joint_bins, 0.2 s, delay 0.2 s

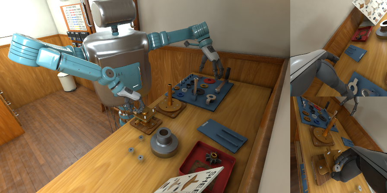R joints 128 30 -131 134 -130 33 -110, 377 -51 940, 0 -1 -100, 56 83 -1, 25, tips 15 27 125, 24 67 126, 6 67 125. L joints 121 86 -98 128 75 -73 44, 444 356 1052, 0 0 -100, -100 0 0, 96, tips 15 12 123, 24 -106 124, 6 -106 125. Torso joints 278. Base. Camera 959 -231 1397, -78 33 -54, 44 89 -9

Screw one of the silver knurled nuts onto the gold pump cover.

128 128 128 127 130 126 125 46 127 126 128 128 126 128 128 130 128 128 128 128 128 128 128 128 255 128 128 128 128 128 128 128 128 128 128 128 128 128
